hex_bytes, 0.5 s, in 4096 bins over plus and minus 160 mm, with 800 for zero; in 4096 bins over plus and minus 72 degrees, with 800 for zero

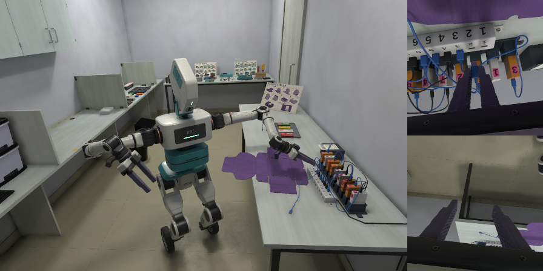R -284 647 928, 57 82 -9, 15 0 99, 70. L 608 758 1241, 85 51 -9, 10 0 100, 15. Base. Camera 860, -2 40 91, 100 6 0

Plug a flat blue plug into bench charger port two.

8008008008008008007468DB80E9527F6809802FF9800800800
